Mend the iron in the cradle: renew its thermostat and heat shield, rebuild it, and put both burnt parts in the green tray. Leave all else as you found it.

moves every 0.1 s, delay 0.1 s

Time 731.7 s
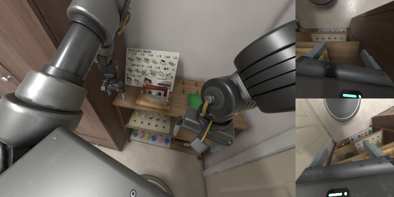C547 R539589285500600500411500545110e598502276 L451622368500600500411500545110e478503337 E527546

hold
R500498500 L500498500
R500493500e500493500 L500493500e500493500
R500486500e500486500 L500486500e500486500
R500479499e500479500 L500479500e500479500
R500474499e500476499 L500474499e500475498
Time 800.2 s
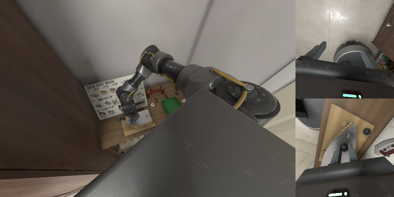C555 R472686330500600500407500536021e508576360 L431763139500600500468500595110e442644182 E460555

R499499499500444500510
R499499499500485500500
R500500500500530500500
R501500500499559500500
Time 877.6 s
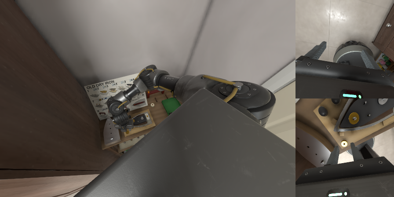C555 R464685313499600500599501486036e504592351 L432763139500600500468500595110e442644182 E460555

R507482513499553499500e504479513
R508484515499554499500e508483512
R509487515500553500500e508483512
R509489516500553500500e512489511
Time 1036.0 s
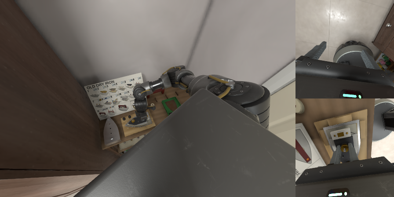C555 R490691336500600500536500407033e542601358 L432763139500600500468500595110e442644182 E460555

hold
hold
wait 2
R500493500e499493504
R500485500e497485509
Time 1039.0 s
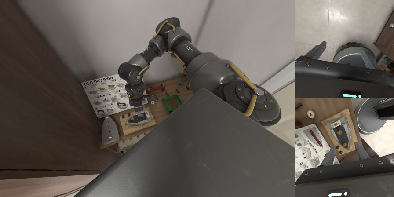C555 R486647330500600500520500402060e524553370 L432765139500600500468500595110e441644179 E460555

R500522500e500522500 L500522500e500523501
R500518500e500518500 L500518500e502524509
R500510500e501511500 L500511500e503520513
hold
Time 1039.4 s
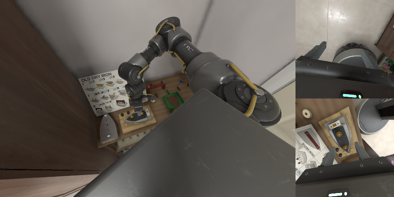C555 R486646330500600500520500402060e524551370 L432763139500600500468500595110e442644181 E460555

hold
hold
hold
hold
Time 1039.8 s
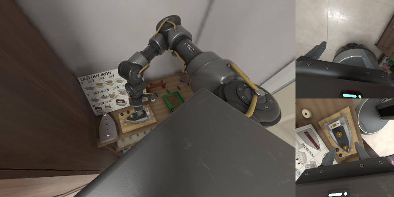C555 R486645330500600500520500402060e524551370 L431763139500600500468500595110e442644182 E460555

B499500501
B496500507
B491500518
B484500531
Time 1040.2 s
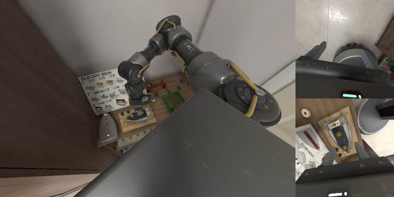C555 R487645329500600500520500402060e524551369 L432763138500600500468500595110e442644181 E460555

R500499498 L501501499 B478499543
B472499554
L501500498 B468498562
R500500499 B464498568
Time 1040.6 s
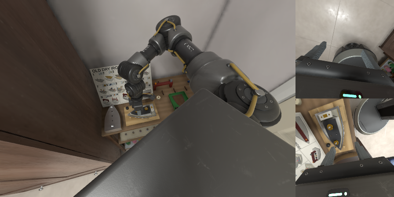C555 R486645330500600500520500402060e524551370 L432763139500600500468500595110e442644182 E460555

R500500500500499500500 B460497576
R500500499 L501500500 B458497580
B456496583
B456496583
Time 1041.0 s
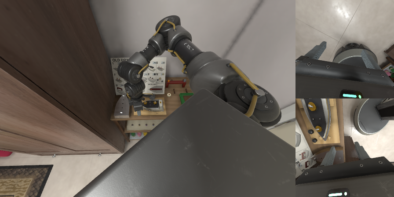C555 R486645330500600500521500402060e524551370 L432763139500600500468500595110e442644182 E460555

B456496581
B458496578
R501500501 B460497572
B463497566
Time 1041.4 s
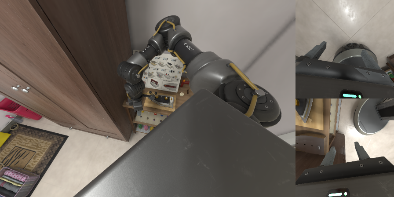C555 R486645330500600500521500402060e524551370 L432763139500600500468500595110e442644182 E460555

B467497560
B472498552
L499500501 B477498540
R501501502 B482499529
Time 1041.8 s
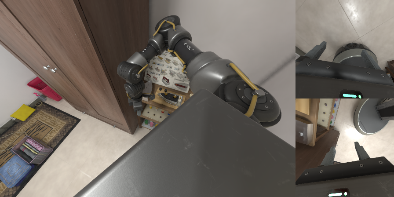C555 R486645330500600500521500402060e524551370 L432763139500600501468499595110e442644182 E460555

B489499519
B495499508
R500501501 L499499501 B499499498
R500501501500501500500 B500499486
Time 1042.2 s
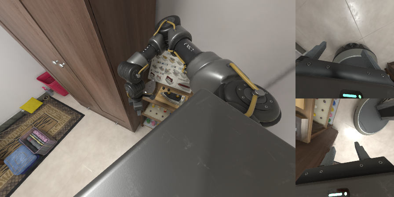C555 R486645330500600500521500402060e524551370 L432763139500600500468500595110e442644182 E460555

B501499474
R502499500 L500500501 B500499462
B500499451
B500499441
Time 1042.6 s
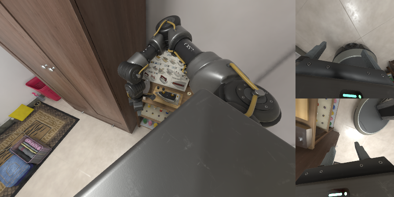C555 R487645330500600500520500402060e524551370 L431763139500600500468500595110e442644182 E460555

R501500500 B500499434
L500500501 B500499429
R501500500 B500499423
B500499421
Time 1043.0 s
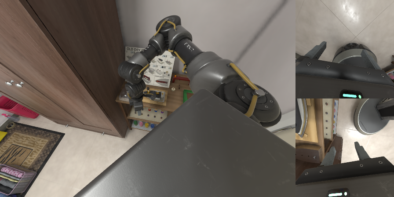C555 R487645330500600500520500402060e524551370 L431763139500600500468500595110e442644182 E460555

B500499420
B499499421
L499500500 B499499423
B499499429
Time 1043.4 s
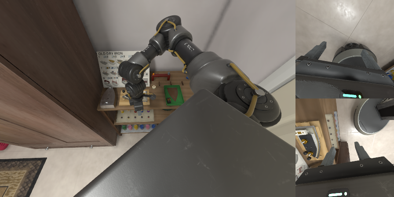C555 R487645330500600500520500402060e524551370 L431763139500600500468500595110e442644182 E460555

B500499434
L501500499 B500499443
B499499452
R499500500 B499499463
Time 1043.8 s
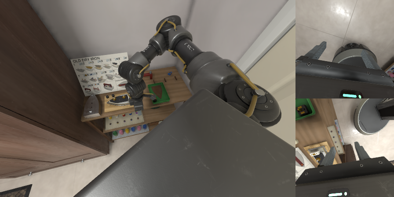C555 R487645330500600500520500402060e524551369 L431763139500600500468500595110e442644182 E460555

B499499474
R499500499 B499499486
R498500499 L501500499 B503499497
B513499504
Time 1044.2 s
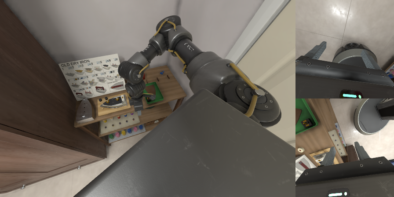C555 R486645330500600500520500402060e524551370 L431763139500600500468500595110e441644182 E460555

B527499511
B540500521
B551501528
B559502529
